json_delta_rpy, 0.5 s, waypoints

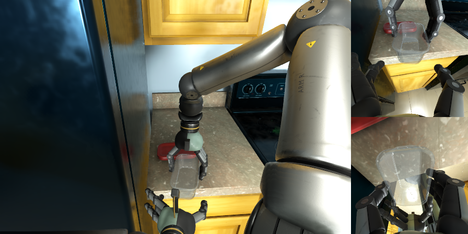R 388 -449 976, -12 19 -97, -86 -51 1, 81, tips 0 -54 145, 23 43 147, 0 45 147, -23 48 147. L 332 -353 957, 47 -78 -42, -85 -52 1, 112, tips 0 66 145, 23 -103 129, 0 -64 147, -23 -103 129. Camera 113 -72 1452, 57 -66 -50, -76 -66 0

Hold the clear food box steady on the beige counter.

{"right": {"position": {"x": -0.1, "y": 1.8, "z": -7.2}, "rotation": {"roll": 0.2, "pitch": -0.1, "yaw": 0.1}, "grip": 0.53, "thumb": {"thumb_x": 0.0, "thumb_y": 16.3, "thumb_z": 0.1}, "index": {"index_x": 0.0, "index_y": -9.9, "index_z": -0.4}, "middle": {"middle_x": 0.0, "middle_y": -8.5, "middle_z": -0.2}, "ring": {"ring_x": 0.0, "ring_y": -11.0, "ring_z": -0.2}}, "left": {"position": {"x": 3.9, "y": -5.2, "z": -0.9}, "grip": 0.85, "thumb": {"thumb_x": 0.0, "thumb_y": -4.0, "thumb_z": 0.0}, "index": {"index_x": 0.0, "index_y": -0.2, "index_z": -0.3}, "middle": {"middle_x": 0.0, "middle_y": 4.0, "middle_z": 0.0}, "ring": {"ring_x": 0.0, "ring_y": -0.2, "ring_z": -0.3}}}
